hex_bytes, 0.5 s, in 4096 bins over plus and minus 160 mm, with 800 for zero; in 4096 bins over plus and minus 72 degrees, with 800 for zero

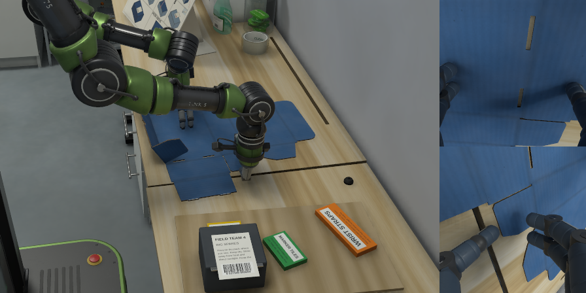R 85 887 1141, -7 79 61, -9 -62 78, 30, tips 0 -24 145, 12 23 147, -12 23 147. L -79 905 1387, 5 100 0, -28 1 96, 120, tips 0 70 146, 12 -68 146, -12 -68 146. Base. Camera 922, 2 60 80, 100 -3 0

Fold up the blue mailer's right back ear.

8248A1863800800800C3D8008008008008008008008008008048017FE8008008002A28007F87F080080E8048008008008007FF7FF
